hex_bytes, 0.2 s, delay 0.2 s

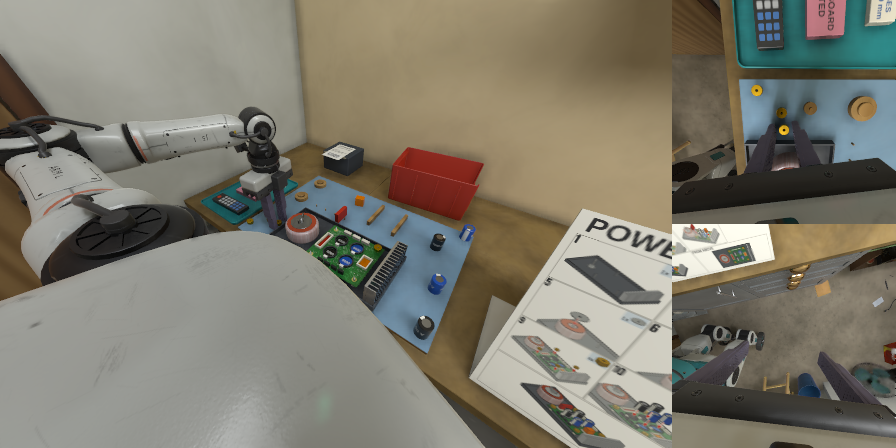R 396 223 -324, 0 100 0, 54 0 -84, 128. L -163 416 475, -1 100 0, 47 0 88, 30. Base. Head 58 42. Camera 439, 0 67 74, 100 0 0

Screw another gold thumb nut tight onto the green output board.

800800800800800800000800800800800800800FFF800800800800800
